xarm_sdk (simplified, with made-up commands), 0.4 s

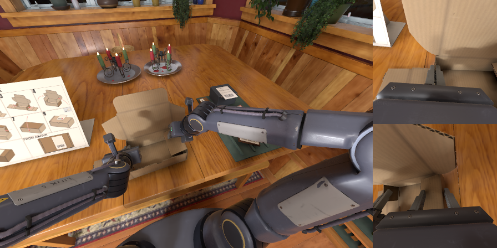R 409 -91 849, 48 28 -83, 5 -96 -29, 48. L 417 109 827, 82 2 -58, 3 -100 0, 2. Base. Head -17 46. Camera 46 -24 1298, 66 -20 -72, -29 -96 0
right.set_servo_cartesian([408.6, -91.5, 849.4, -160.7, -28.1, -6.7])
right.set_gripper_position(371)
left.set_servo_cartesian([416.8, 109.3, 827.5, 179.8, -54.7, 1.6])
left.set_gripper_position(15)
base.move(0.0, 0.0, 0.0)
head.move(-17.1, 46.1)

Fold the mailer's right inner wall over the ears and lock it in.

right.set_servo_cartesian([412.0, -91.9, 848.1, -159.9, -27.9, -6.2])
right.set_gripper_position(367)
left.set_servo_cartesian([425.0, 108.3, 826.1, 179.1, -47.7, 1.2])
left.set_gripper_position(0)
base.move(0.1, 0.0, 0.0)
head.move(-16.9, 46.1)
